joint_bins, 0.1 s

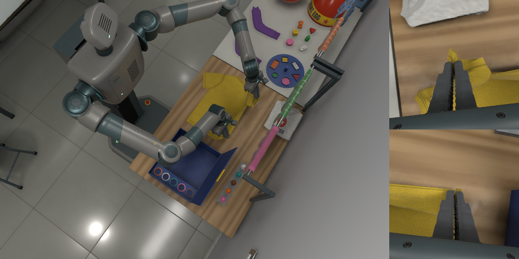R joints 75 -3 -102 79 -125 75 -89, 638 137 62, 36 0 -93, 0 -100 0, 3. L joints 78 62 -98 100 64 -56 47, 662 426 111, 38 0 -93, 0 -100 0, 5. Torso joints 777. Base. Camera 711 -343 1586, -15 26 -95, 83 55 1

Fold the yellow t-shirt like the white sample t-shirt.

127 126 130 117 136 127 117 2 128 119 128 112 138 124 118 13 128 128 128 128
